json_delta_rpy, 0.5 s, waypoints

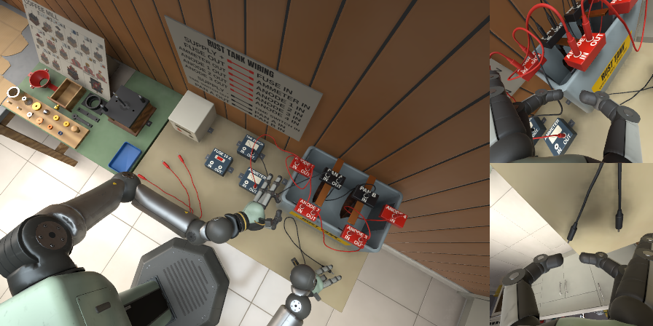R 588 -237 815, 13 -39 -91, 99 9 10, 22, tips 0 -21 129, 23 102 130, 0 19 130, -23 102 129. L 618 72 991, 89 -10 -45, -33 -82 -47, 22, tips 0 21 129, 23 -102 129, 0 -19 130, -23 -102 130. Base. Camera 461 21 1969, 13 23 -96, 87 -50 -1

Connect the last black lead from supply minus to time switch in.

{"right": {"position": {"x": 11.5, "y": 3.6, "z": -59.6}, "rotation": {"roll": 0.1, "pitch": -0.3, "yaw": -0.7}, "grip": 0.18, "thumb": {"thumb_x": 0.0, "thumb_y": -0.9, "thumb_z": 0.1}, "index": {"index_x": 0.0, "index_y": 1.2, "index_z": -0.8}, "middle": {"middle_x": 0.0, "middle_y": 0.3, "middle_z": 0.1}, "ring": {"ring_x": 0.0, "ring_y": -0.6, "ring_z": 0.1}}, "left": {"position": {"x": -0.9, "y": -0.7, "z": -0.5}, "rotation": {"roll": -0.4, "pitch": 0.2, "yaw": 0.5}, "grip": 0.17, "thumb": {"thumb_x": 0.0, "thumb_y": 0.2, "thumb_z": -0.1}, "index": {"index_x": 0.0, "index_y": -0.5, "index_z": 0.1}, "middle": {"middle_x": 0.0, "middle_y": -0.6, "middle_z": 0.1}, "ring": {"ring_x": 0.0, "ring_y": -0.3, "ring_z": -0.1}}, "base": {"forward": 0.0, "left": -0.1, "turn_left": 0.0}}
